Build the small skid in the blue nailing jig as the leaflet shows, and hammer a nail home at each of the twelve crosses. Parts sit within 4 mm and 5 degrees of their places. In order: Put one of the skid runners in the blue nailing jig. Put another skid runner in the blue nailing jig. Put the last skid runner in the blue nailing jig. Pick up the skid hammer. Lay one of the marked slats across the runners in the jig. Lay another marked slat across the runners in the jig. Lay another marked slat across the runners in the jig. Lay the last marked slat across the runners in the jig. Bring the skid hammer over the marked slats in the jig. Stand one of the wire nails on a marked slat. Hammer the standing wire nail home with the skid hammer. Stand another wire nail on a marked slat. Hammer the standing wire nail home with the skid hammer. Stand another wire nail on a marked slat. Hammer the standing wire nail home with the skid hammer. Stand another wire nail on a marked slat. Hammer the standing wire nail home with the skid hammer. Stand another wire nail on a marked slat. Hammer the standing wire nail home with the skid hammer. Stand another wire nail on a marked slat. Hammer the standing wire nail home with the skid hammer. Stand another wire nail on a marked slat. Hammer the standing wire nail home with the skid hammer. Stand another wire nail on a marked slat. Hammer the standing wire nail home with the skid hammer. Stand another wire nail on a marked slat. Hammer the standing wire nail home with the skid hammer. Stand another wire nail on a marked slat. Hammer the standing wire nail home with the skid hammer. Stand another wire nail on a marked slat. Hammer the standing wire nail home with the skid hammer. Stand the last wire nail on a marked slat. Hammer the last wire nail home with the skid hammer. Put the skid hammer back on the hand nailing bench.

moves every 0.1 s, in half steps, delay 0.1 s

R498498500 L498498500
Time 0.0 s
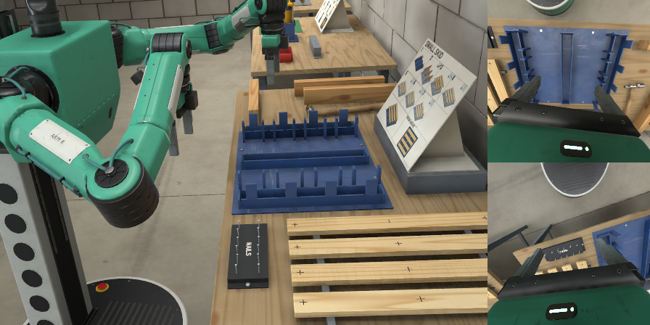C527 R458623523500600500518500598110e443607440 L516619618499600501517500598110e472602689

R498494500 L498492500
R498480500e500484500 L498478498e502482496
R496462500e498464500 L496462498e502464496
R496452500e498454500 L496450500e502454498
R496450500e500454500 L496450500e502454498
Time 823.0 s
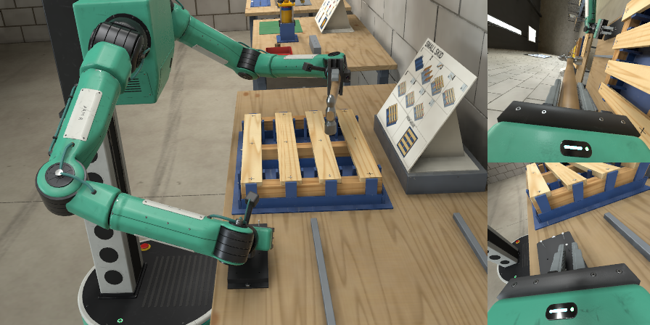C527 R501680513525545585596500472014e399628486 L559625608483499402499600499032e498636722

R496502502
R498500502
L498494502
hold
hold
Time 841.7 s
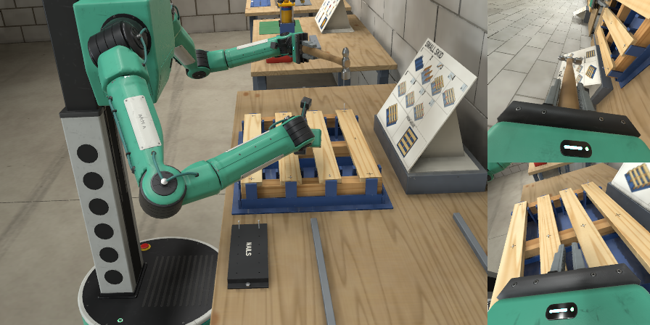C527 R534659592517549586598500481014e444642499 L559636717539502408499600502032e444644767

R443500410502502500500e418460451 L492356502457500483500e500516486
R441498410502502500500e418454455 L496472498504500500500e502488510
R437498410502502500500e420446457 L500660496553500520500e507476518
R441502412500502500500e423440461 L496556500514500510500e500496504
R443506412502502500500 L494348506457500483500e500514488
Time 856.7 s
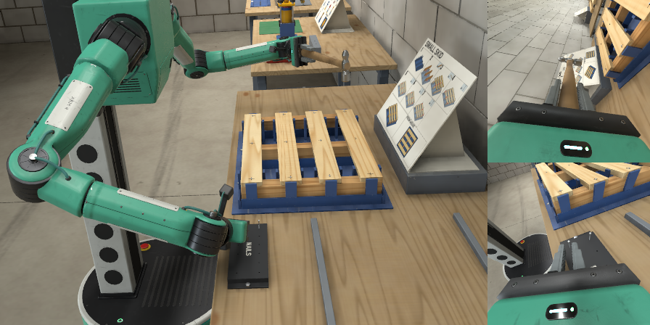C527 R487678519525546585596500471014e387618484 L557635718539497408502600497032e443645766

L498552502510500506500e502498504
L492350502457500485500e494512492
L498466500504500502500e500484514
L500658498555500522500e513474520
L498554502514500508500e500494506
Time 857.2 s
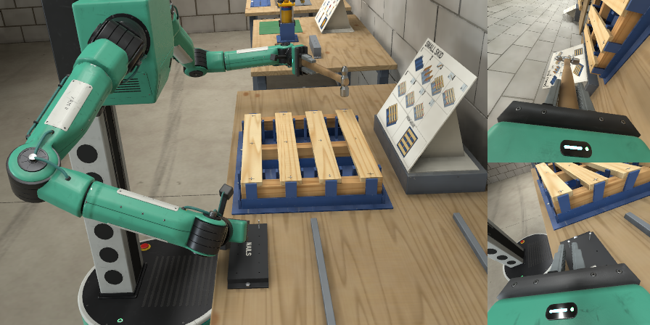C527 R487678518526546585596500471014e387618484 L557651717539510408496600509033e443644767

L494324508455500482500e496514488
L490316506457500481500e498510490
L490410504e502504496
hold
hold
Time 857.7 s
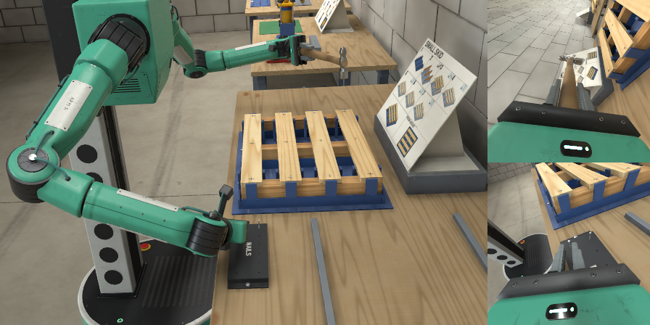C527 R487678519525546585596500471014e387618484 L556630718539491408503600492032e443645767

L498496500494500498500
L498494500492500496500
L500494500
L506494502492500496500
L510580498516500507500
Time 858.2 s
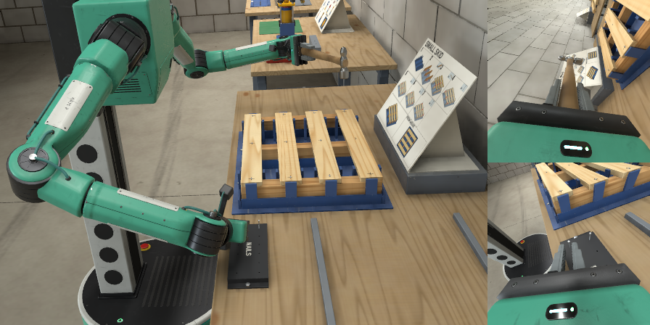C527 R487678519525546585596500471014e387618484 L557630719539491408504600491032e443645767

L510730494561498526500e509480516
L500670498545498518500e503482516
L494404504470500487500e496510492
L494376502470500489500e496502500
L496594498537500515500e507480516
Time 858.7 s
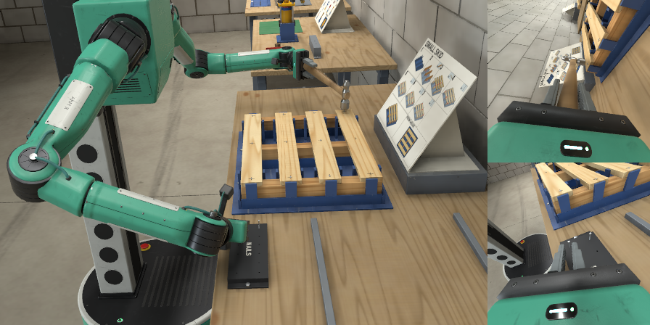C527 R487678519525546585596500471014e387619484 L559642718540499408500600499033e444645766

L496638498541500517500e502488510
L496404506470500487500e498510492
L494294506443500478500e498514488
L490360508467500485500e502504496
L492458504e504506494
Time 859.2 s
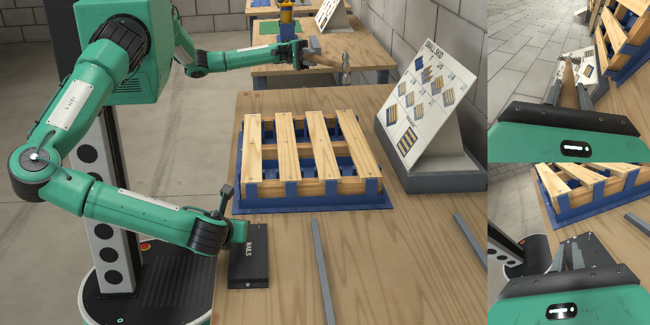C527 R487678519525546585596500471014e387618484 L558631718539489409504599490032e444645767

Le504506494
Le504504494
Le504506492
Le504508490
L496492500e504508492
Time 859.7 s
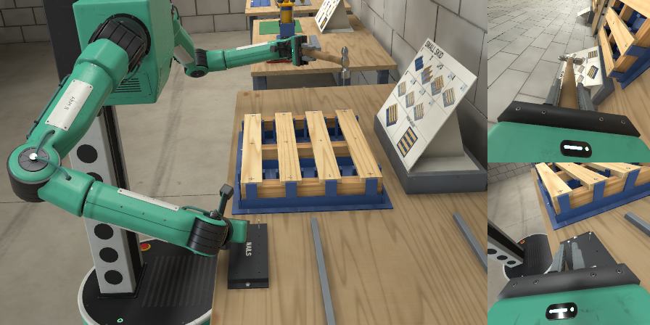C527 R487678519525546585596500471014e387618484 L558630719539490409504599491032e444644767

Le504508492
Le506508492
Le506508490
L498494500e506508490
Le504510490
Le504510492
Le504508492
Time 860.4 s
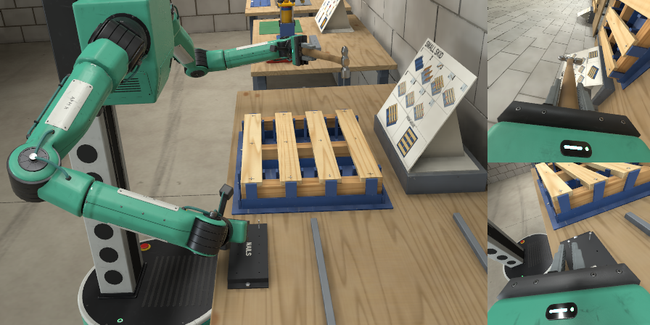C527 R487678519525546585596500471014e387618484 L558630718539490409504599491032e444644767

L500494500e508508490
L502520500500500502500e508504494
L506652494539500517500e504492508
L502742494567500526500e508486512
L496552502512500506500
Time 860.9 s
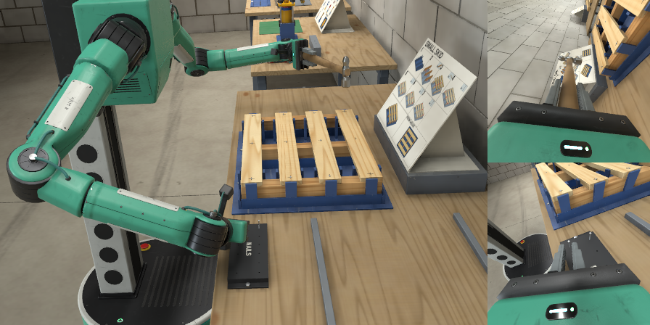C527 R487678519525546585596500471014e387618484 L559643718539503408498600503032e444643768

L490348506459500485500
L494466502504500502500
L496658498555500522500
L496550502514500508500e500486512
L494348510463500485500e498498502
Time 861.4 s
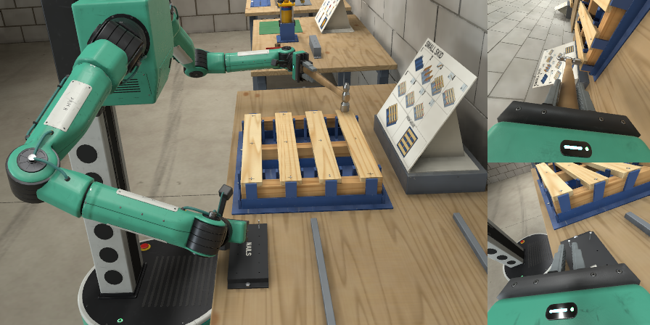C527 R487678519526546585596500471014e387619484 L558656718539515409494599514041e444645767

L496468504506500502500e498484514
L494656498555502520500e509478518
L494550502514500508500e500494506
L494320510449500480500e496512490
L492314508453500482500e500506494
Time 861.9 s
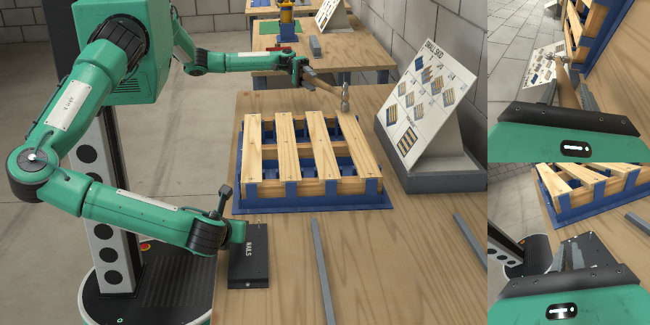C527 R487678519525546585596500471014e387618484 L558654718539512409495599511036e444644767

L490410504480500491500
L494492500496500498500
L500496504
hold
L498494500494500498500
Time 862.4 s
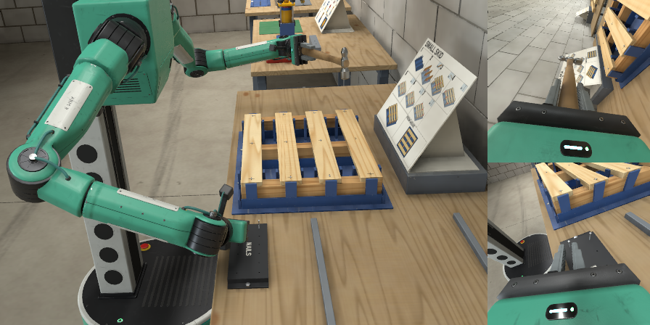C527 R487678519525546585596500471014e387618484 L557630719539492408503600492032e443644767

L496494500490500496500
hold
L500496502
L502578500518500507500
L504728496561500526500e507480518
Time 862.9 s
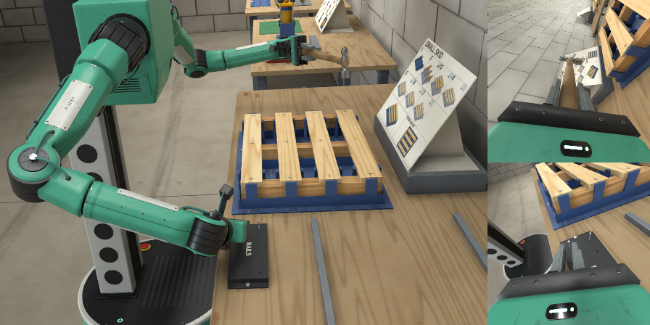C527 R487678519525546585596500471014e387618484 L558630720539490409503600491032e443645767

L498670498545500518500e504484514
L494404506468500487500e498512490
L494374502468500487500e496504498
L496594498534500513500e507482516
L496638498541500517500e504488510
